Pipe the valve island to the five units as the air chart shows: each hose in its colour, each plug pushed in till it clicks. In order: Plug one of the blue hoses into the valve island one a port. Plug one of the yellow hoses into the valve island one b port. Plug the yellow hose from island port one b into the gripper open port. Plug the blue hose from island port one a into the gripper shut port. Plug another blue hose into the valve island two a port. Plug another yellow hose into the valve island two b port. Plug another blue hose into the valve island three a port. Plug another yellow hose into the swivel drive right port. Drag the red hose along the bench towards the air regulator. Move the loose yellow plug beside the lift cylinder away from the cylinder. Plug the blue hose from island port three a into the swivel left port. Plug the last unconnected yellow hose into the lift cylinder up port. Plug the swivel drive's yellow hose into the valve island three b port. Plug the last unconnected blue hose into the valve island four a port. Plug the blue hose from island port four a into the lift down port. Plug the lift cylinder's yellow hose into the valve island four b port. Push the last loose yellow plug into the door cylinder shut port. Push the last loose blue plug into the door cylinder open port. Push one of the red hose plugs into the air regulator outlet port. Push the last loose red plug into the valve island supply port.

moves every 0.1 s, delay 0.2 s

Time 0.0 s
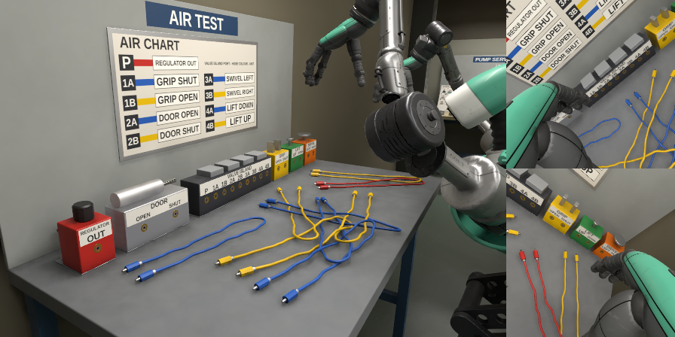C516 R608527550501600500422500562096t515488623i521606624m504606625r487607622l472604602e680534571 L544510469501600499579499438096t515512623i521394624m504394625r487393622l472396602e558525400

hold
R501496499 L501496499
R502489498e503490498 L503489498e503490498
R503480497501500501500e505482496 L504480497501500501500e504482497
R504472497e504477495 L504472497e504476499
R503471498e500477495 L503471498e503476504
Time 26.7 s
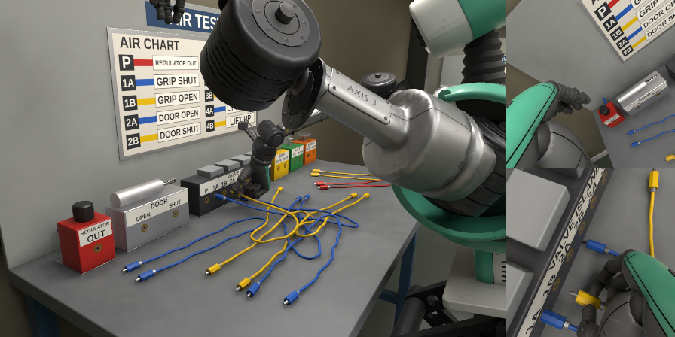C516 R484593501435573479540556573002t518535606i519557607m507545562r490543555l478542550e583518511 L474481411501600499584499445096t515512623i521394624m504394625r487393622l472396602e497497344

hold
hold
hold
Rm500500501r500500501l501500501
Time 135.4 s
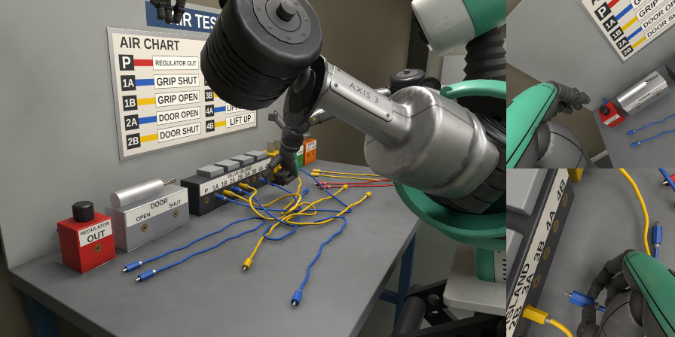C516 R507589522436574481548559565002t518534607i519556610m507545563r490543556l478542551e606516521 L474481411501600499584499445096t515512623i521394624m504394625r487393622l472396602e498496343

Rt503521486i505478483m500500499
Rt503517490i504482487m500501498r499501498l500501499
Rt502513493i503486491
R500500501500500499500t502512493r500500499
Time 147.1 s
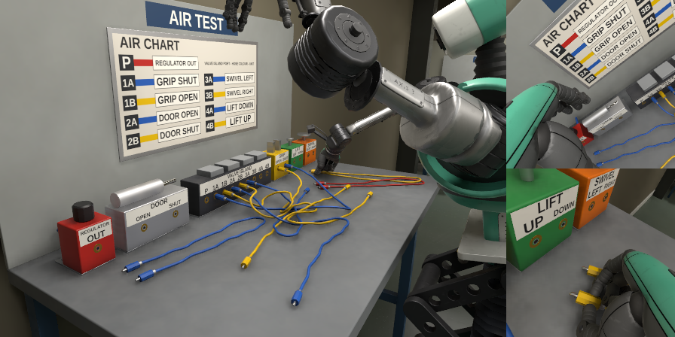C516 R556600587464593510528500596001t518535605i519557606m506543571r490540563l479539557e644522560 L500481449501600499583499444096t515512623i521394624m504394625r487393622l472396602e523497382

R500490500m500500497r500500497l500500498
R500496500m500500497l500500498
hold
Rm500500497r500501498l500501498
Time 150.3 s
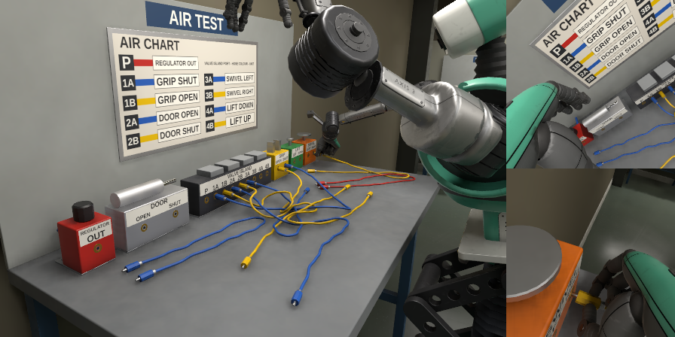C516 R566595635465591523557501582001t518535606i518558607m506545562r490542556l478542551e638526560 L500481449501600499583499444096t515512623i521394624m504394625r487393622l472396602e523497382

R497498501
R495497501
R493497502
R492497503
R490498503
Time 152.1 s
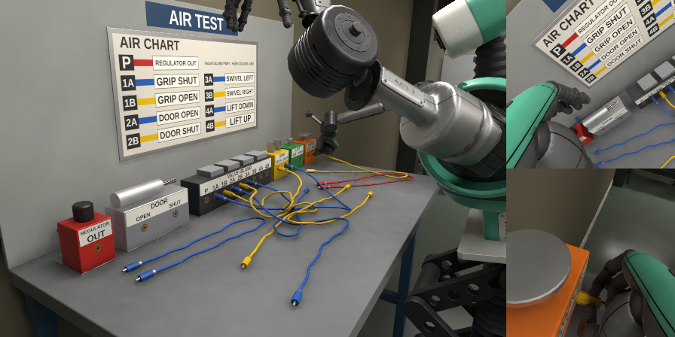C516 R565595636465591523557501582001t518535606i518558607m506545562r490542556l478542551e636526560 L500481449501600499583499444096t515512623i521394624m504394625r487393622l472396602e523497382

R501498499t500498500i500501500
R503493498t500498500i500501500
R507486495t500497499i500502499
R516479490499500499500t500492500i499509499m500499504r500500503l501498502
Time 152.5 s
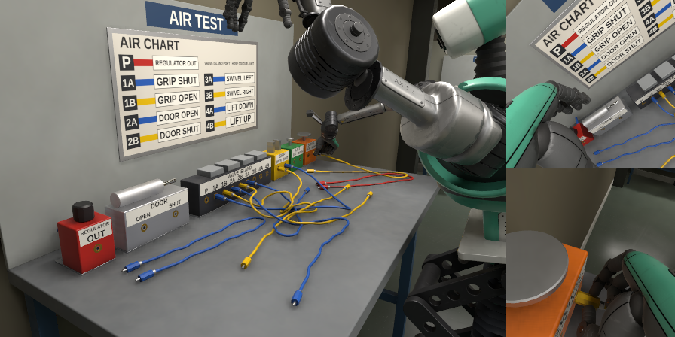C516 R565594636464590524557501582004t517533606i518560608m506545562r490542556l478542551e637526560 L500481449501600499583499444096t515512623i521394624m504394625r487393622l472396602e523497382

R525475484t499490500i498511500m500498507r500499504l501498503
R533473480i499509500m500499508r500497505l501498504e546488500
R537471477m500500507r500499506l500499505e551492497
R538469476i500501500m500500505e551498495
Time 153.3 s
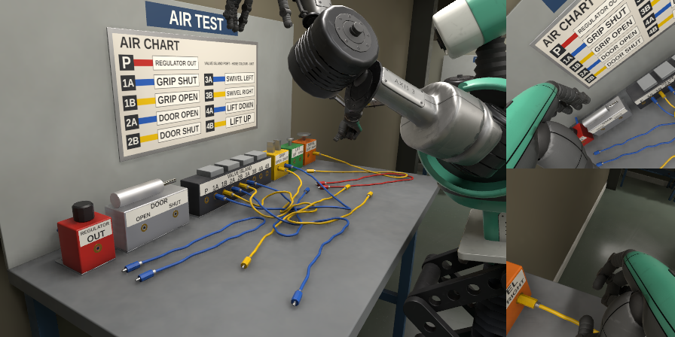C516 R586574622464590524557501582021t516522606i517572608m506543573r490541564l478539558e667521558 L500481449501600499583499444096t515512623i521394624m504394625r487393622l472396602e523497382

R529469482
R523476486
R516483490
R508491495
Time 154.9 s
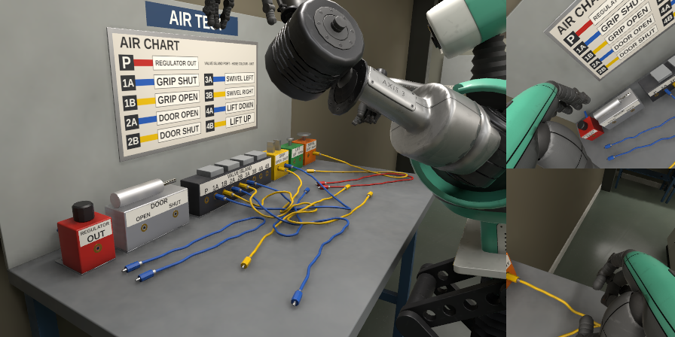C516 R592555595465591523557501582020t516522606i517571608m506543574r490540566l478539560e674528537 L490481434501600499583499444096t515512623i521394624m504394625r487393622l472396602e513497367

B500542501
B500529501
B500515500
hold
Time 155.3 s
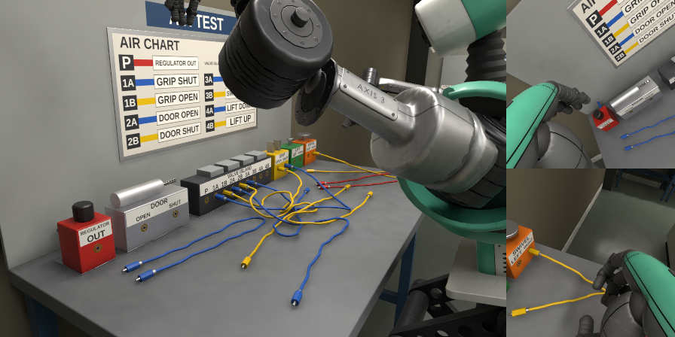C516 R579555577465591524557500582020t516522606i517571608m506543574r490540566l478539560e662528520 L477481415501600500583499445096t515512623i521394624m504394625r487393622l472396602e501497349

hold
hold
hold
hold
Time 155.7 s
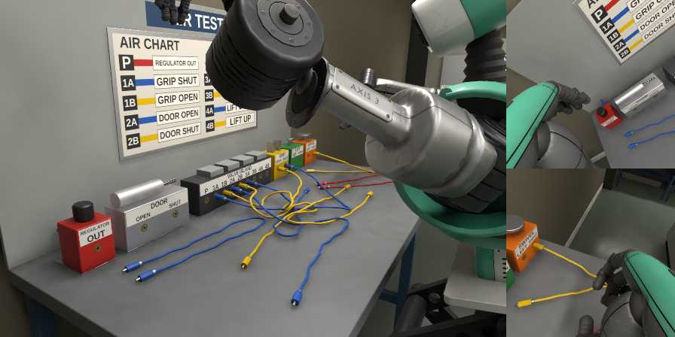C516 R577555575465591523557501582020t516522606i517571608m506543574r490540566l478539560e660528517 L476481413501600500583499445096t515512623i521394624m504394625r487393622l472396602e499497346

hold
hold
hold
hold
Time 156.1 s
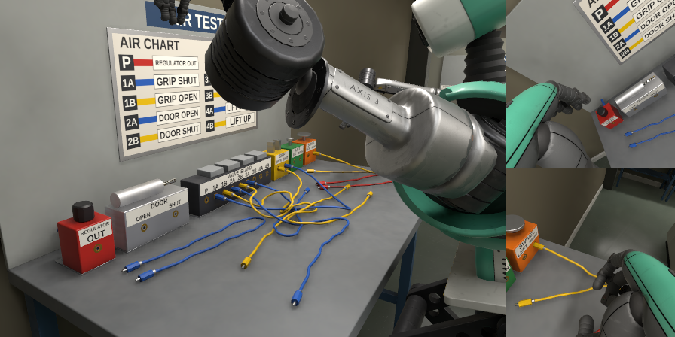C516 R577555575465591523557501582020t516522606i517571608m506543574r490540566l478539560e660528517 L475481413501600500583499445096t515512623i521394624m504394625r487393622l472396602e499497346

hold
hold
R499501499499500501500
R498503498498500502500
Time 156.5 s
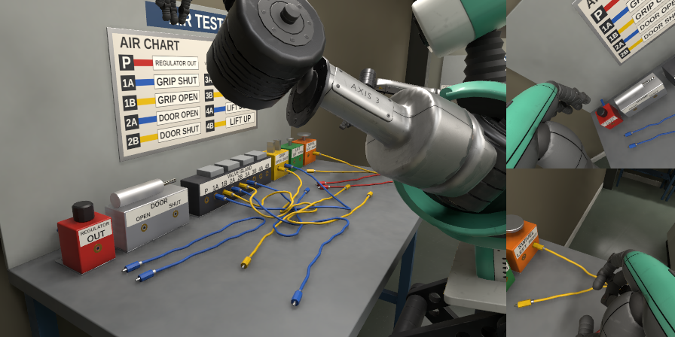C516 R578555575465591523557501582020t516522606i517571608m506543574r490540566l478539560e660528517 L476481413501600499583499445096t515512623i521394624m504394625r487393622l472396602e499497346

R496506495496499504500
R494508492493499506500
R492510490491499508500
R490512487489499509500
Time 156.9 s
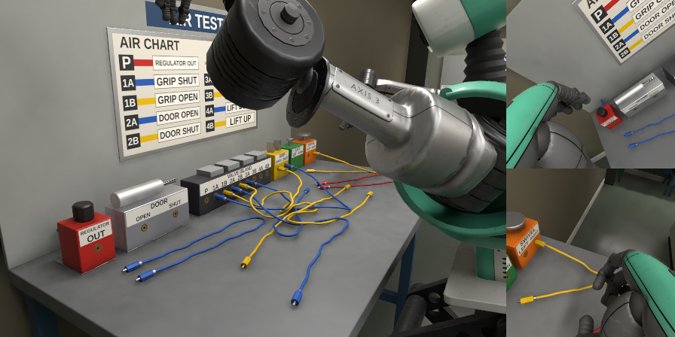C516 R576557574462590520556505582020t516522606i517571608m506543574r490540566l478539560e660528517 L476481413501600499583499445096t515512623i521394624m504394625r487393622l472396602e499497346

R488513484487499511500
R486513482485499513500
R485512479483500516500
R483510476480501518500
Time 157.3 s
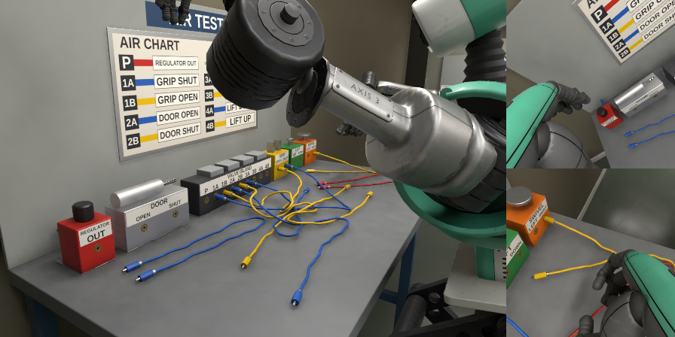C516 R572562568451587507554524581020t516522606i517571608m506543574r490540566l478539560e661529516 L476481413501600499583499445096t515512623i521394624m504394625r487393622l472396602e499497346

R482506474478503519500
R481502473476504520500
R481497473474506522500
R481492474472508524500
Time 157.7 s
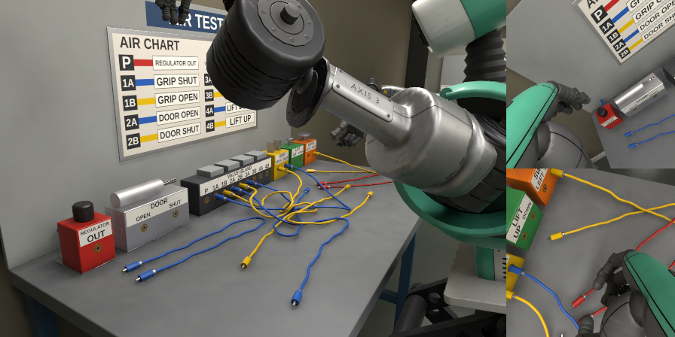C516 R564565558431571487545557569020t516522606i517571608m506543574r490540566l478539560e663531515 L476481413501600499583499445096t515512623i521394624m504394625r487393622l472396602e499497346

R482485476470510524500
R483480479468511525500
R485474485466513525500e511503493
R488469492463516525500e510501493
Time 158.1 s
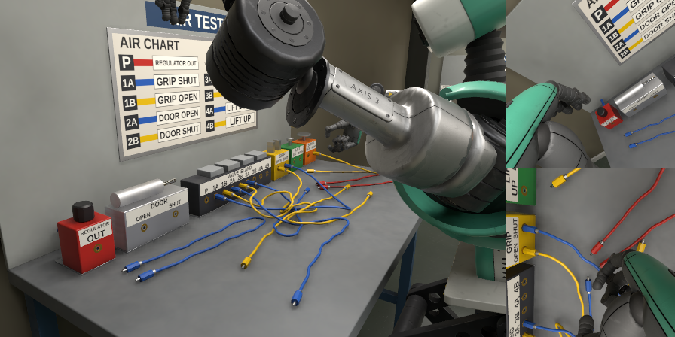C516 R555561547411537475527589535020t516522606i517571608m506543574r490540566l478539560e666533512 L476481413501600499583499445096t515512623i521394624m504394625r487393622l472396602e499497346

R492465500461518525500e510502492
R497463509460519525500e512503491
R503463518459520524500e511503491
R508466527457522523500e512503490
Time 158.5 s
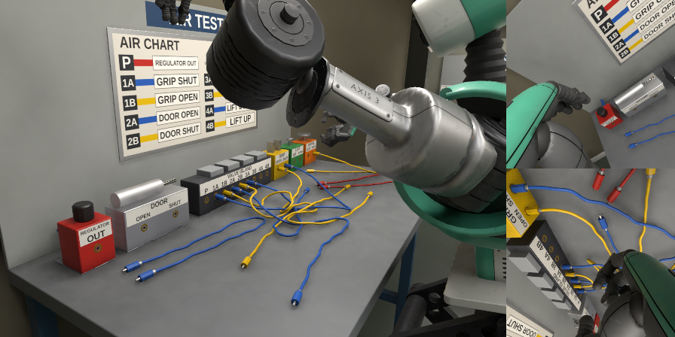C516 R549548543401493490495598483020t516522606i517571608m506543574r490540566l478539560e670534509 L476481413501600499583499445096t515512623i521394624m504394625r487393622l472396602e499497346

R514469534456523523500e511502490
R520475539455523522500e511502490
R526482544455523521500e511501490
R530491546454523520500e511501490
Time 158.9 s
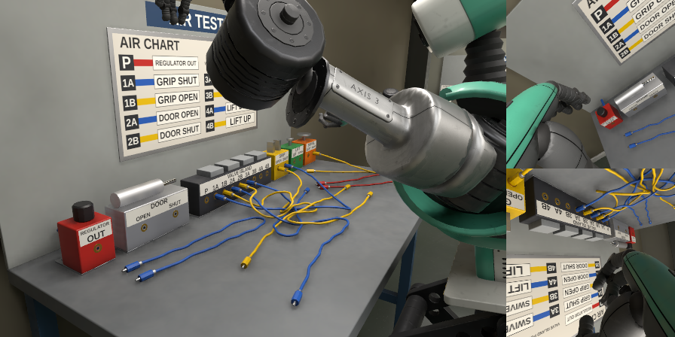C516 R552533555411468533454566440020t516522606i517571608m506543574r490540566l478539560e675535506 L476481413501600499583499445096t515512623i521394624m504394625r487393622l472396602e499497346

R534499546453523520500e511501490
R538508544453523519500e511499488 Le500500500
R541515540454522518500e509497488
R541522534454521517500
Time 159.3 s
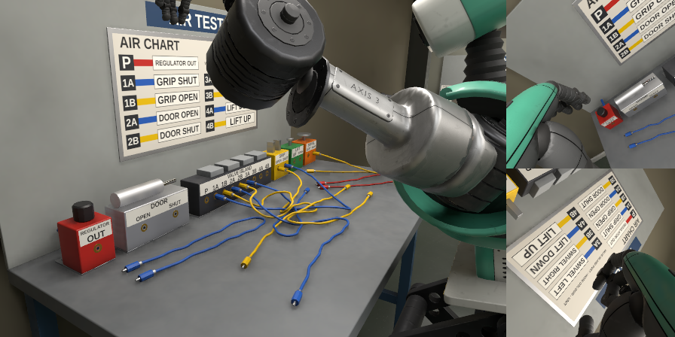C516 R562528572434479572425513435020t516522606i517571608m506543574r490540566l478539560e679535501 L476481413501600499583499445096t515512623i521394624m504394625r487393622l472396602e499497346

R540527528455520517500
R538530521456518517500
R537532514458517516500
R534533507459516514500e508497489
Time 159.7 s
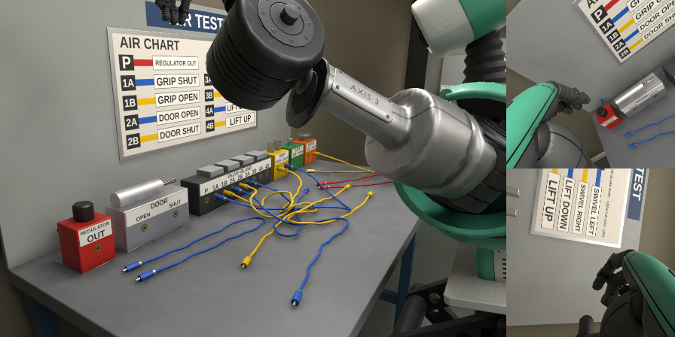C516 R582539590462527589414454478020t516522606i517571608m506543574r490540566l478539560e683534497 L476481413501600499583499445096t515512623i521394624m504394625r487393622l472396602e499497346

R533532502461516513500e507498490
R536532499462517512500e508499488
R546530499464519510500e509497486
R554529496465519507500e509497485
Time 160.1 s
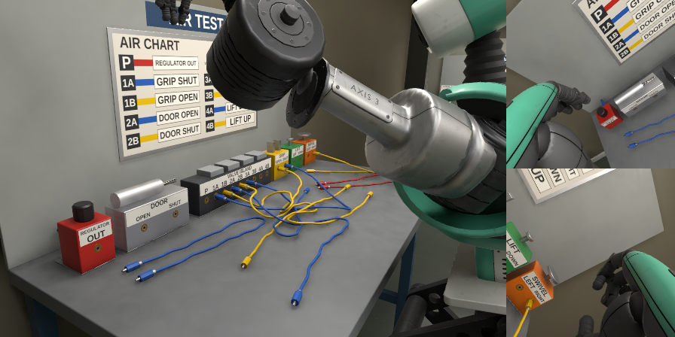C516 R596554593471568568427439530020t516522606i517571608m506543574r490540566l478539560e686532493 L476481413501600499583499445096t515512623i521394624m504394625r487393622l472396602e499497346

R556524492467518506500e509495484
R551520487470516506500e509495483
R544515483473514506500e507495486
R536510481476512506500
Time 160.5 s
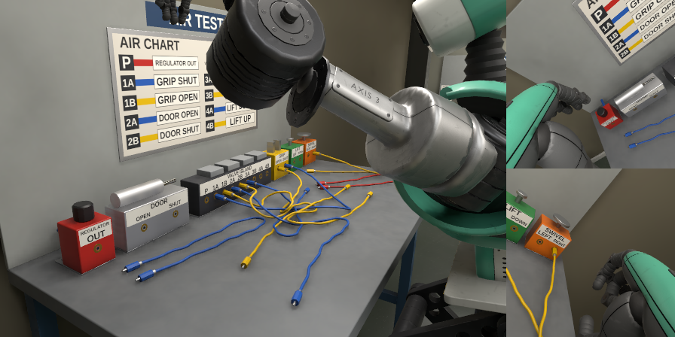C516 R615566591475589539445454570020t516522606i517571608m506543574r490540566l478539560e690531486 L476481413501600499583499445096t515512623i521394624m504394625r487393622l472396602e499497346

R530507481479510505500
R523504483482507505500
R517501485485505505500
R513500487488504504500
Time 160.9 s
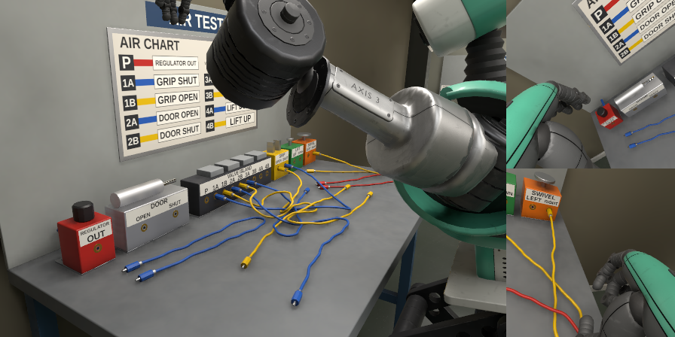C516 R633572581471595506467483593020t516522606i517571608m506543574r490540566l478539560e693529480 L476481413501600499583499445096t515512623i521394624m504394625r487393622l472396602e499497346

R510500490492503503500
R506499494495502502500
hold
R501500500499500500500
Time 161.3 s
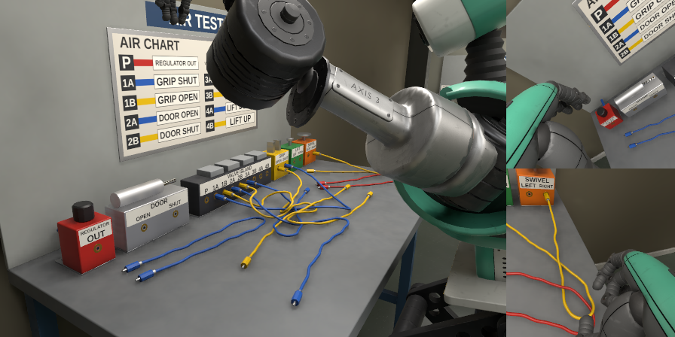C516 R639573575465593492473498596020t516522606i517571608m506543574r490540566l478539560e694529477 L476481413501600499583499445096t515512623i521394624m504394625r487393622l472396602e499497346

R500500500
hold
hold
hold
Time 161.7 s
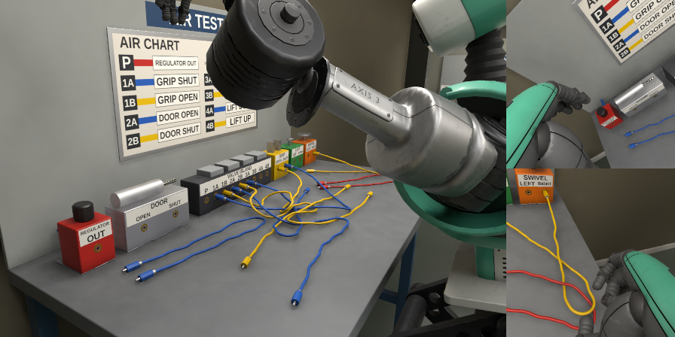C516 R640573574464593490474500597020t516522606i517571608m506543574r490540566l478539560e694529477 L476481413501600499583499445096t515512623i521394624m504394625r487393622l472396602e499497346

hold
hold
R500500499
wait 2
R500501500
R500511500t501505500i501495500
R500523500
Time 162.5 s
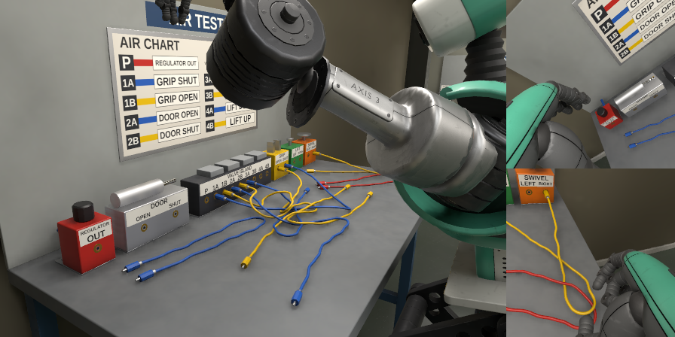C516 R640573574464593490474500597020t516522606i517571608m506543574r490540566l478539560e694529477 L476481413501600499583499445096t515512623i521394624m504394625r487393622l472396602e499497346

R500536501i500496500
R500541501t500499500
R500536500t500506498i501492497m500500498r500500498l501500498
R500525500t500501500i500499500m500501500r500500501l501500500
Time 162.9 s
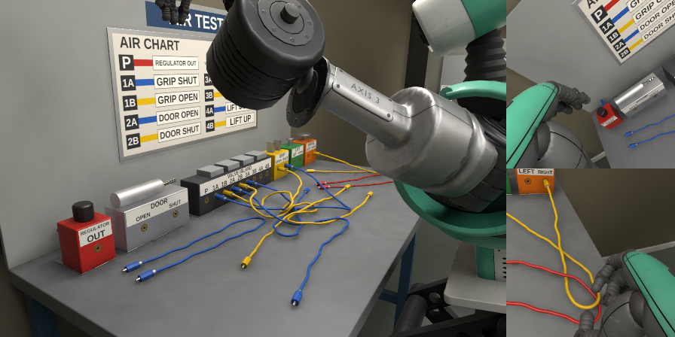C516 R640584574464593490474500597014t517527606i517567608m506543574r490540566l478539560e694530477 L476481413501600499583499445096t515512623i521394624m504394625r487393622l472396602e499497346

R500512500t500505498i501495498m500500499r500500499l500500499
Rt500498501i499504501m500500501r500500501l500500501
hold
hold
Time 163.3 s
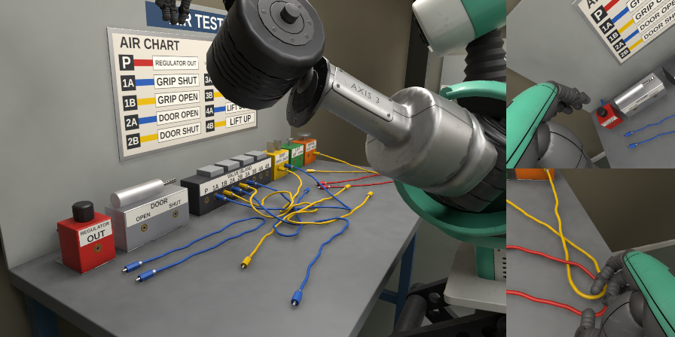C516 R639592574464593490474500597008t517530605i518563606m506544573r490540565l479539559e693532479 L476481413501600499583499445096t515512623i521394624m504394625r487393622l472396602e499497346

R495503498501500494500t500502501i500498501
R490507496503500488500t500501500i500499500
R485510495504500484500t501505498i501495498m500500498r500500498l500500498
R484512494505500482500t500501500i500499500m500500501r499500500l500500499
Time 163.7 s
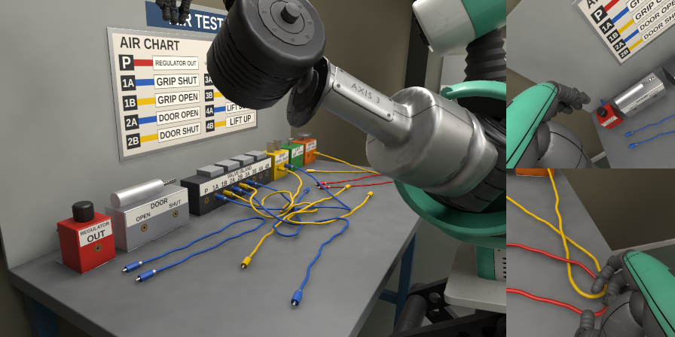C516 R639593574469595491474501597011t517529607i517565608m506543574r490540566l479539560e693531479 L476481413501600499583499445096t515512623i521394624m504394625r487393622l472396602e499497346

R484515494505500483500t501504499i501496499m500500499r500500499e493487513
R486517496504500486500t500499501i500500501m500500501r500500501l500500501e492496515
R492516498503500491500t500501500i500498500e494501511
R498514499t500505498i501494498m500500498r500500498l500501498
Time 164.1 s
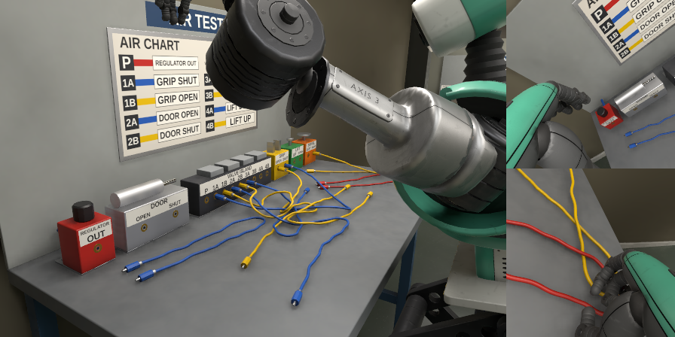C516 R634598572489599497474500596007t518531606i518563607m506543574r490540565l479539559e690522484 L476481413501600499583499445096t515512623i521394624m504394625r487393622l472396602e499497346

R501509500t500500501i500500501m500500501r500500501l501500500
Rt500498501
Ri499505502l500500501
Rt500496502i499505502l500500501
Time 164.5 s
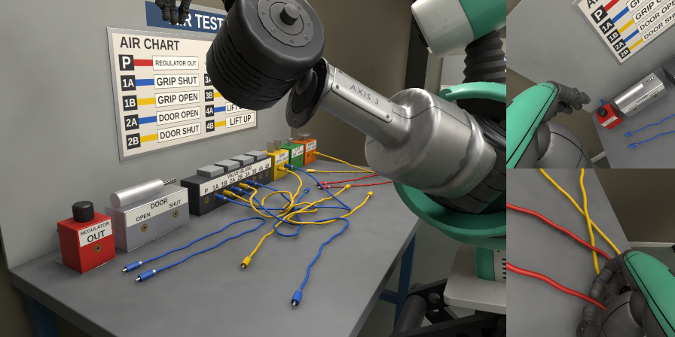C516 R632604572497600499474500596002t518534605i519559606m506543573r490540565l479539559e689523487 L476481413501600499583499445096t515512623i521394624m504394625r487393622l472396602e499497346

R500502500t500501501i500499501
Rt500503501i500496501
R500502500499500501500
Rt500504500i500496500
Ri501496500
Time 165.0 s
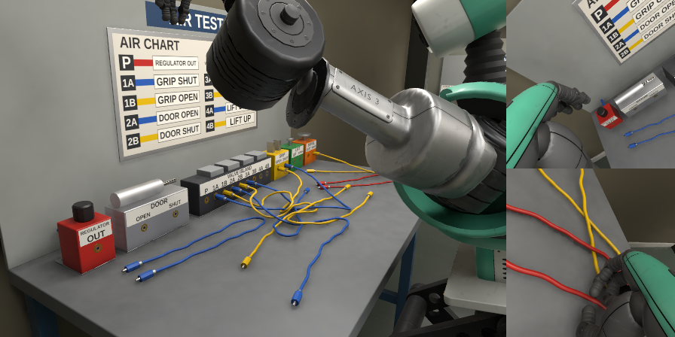C516 R632603572497600500474500596003t518533606i518560607m506543574r490540566l479539560e689523487 L476481413501600499583499445096t515512623i521394624m504394625r487393622l472396602e499497346

R501502499500500501500i501496500
Rt500501500i500496501
R501502499499500501500t500502501i500496501
Ri500496500
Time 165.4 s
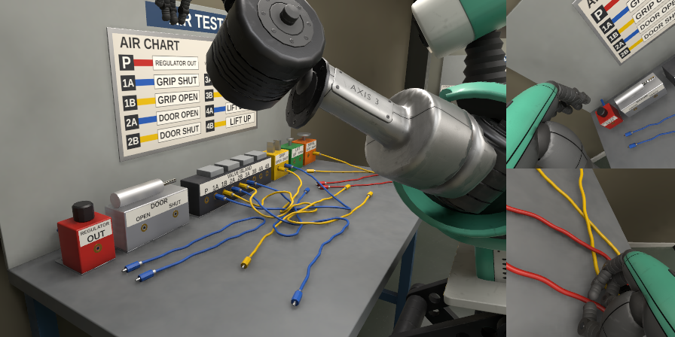C516 R632603572495600500474499596000t518537606i519555607m506543574r490540566l479539560e689523487 L476481413501600499583499445096t515512623i521394624m504394625r487393622l472396602e499497346

Rt500504500i501495499
R501502500t500500499i500499499
R501497500t500505497i501494497m500500499r500500498l500500499
R501490500t501510494i502490494m500500497r500500497l500500497
R500478500500500501500t501513493i502488493l501500497
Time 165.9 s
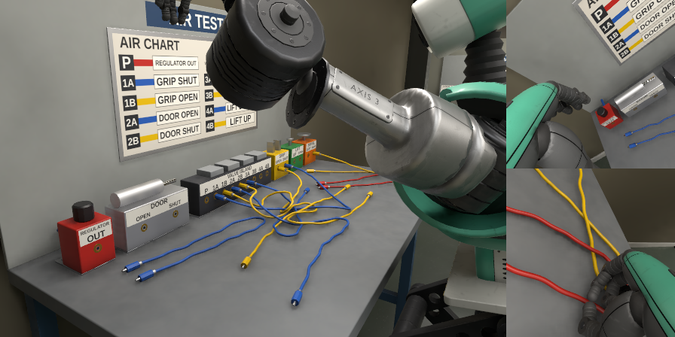C516 R632603572495600499474500596000t518538607i519554609m506543574r490540566l479539560e689523487 L476481413501600499583499445096t515512623i521394624m504394625r487393622l472396602e499497346

R500469499m500500497r500500497
R501462499500499501500m500500497r500500497l501501497
R501458499499498501500i502488492m500500497e505497489
R501455499499497501500m500500497r500500497l500500498e505500490
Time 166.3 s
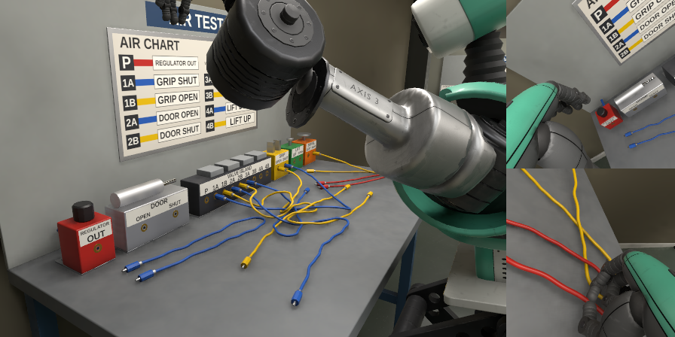C516 R632596572494600499474500597000t518538607i520553609m506543571r490540563l479539557e690521484 L476481413501600499583499445096t515512623i521394624m504394625r487393622l472396602e499497346

R500454499499497502500t501512493m500500497r500500497l500500498
R501454499499496502500m500500497l500500498
R501455499499496502500m500500497r499501498l500501498
R501454500499496502500m500500497r499501498
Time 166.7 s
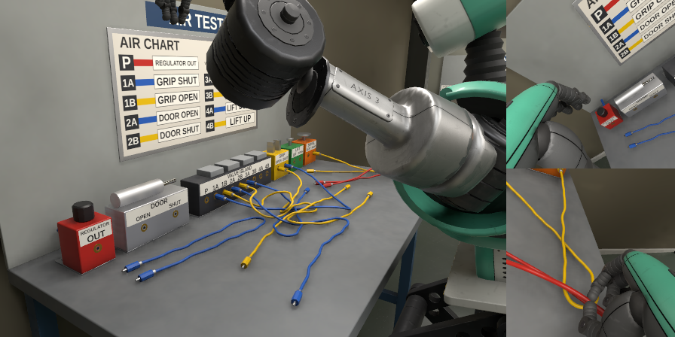C516 R632578571493600498471500596000t518538607i519553609m506543567r491540560l479540554e692520480 L476481413501600499583499445096t515512623i521394624m504394625r487393622l472396602e499496346

R501454500499495502500m500501498l500501499
R501455499499494502500r500501499l500501499
R501455498500494501500m500502499e497502507
R500454498500494501500r500501499l500501499
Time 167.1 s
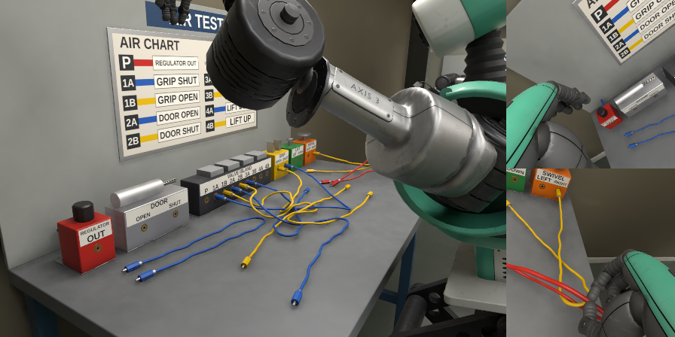C516 R632559571490599496465500594000t518538607i519553609m507543564r490541557l479541552e692519480 L476481413501600499583499445096t515512623i521394624m504394625r487393622l472396602e499497346

R500455498500494501500r500501499
R500455498499494500500
R500455498499493500500r500501499
R500455498500493500500
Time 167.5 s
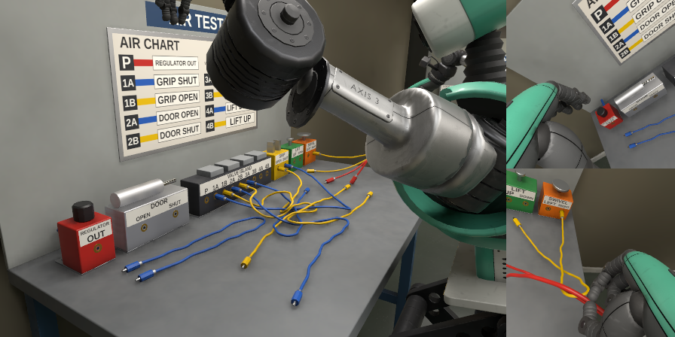C516 R633540570489599495457499590000t518538607i519553609m507545563r490542556l478542551e690519483 L476481413501600499583499445096t515512623i521394624m504394625r487393622l472396602e499497346

R500455498500493500500
R500455498500493500500
R500455497500492500500
R500455495500492500500
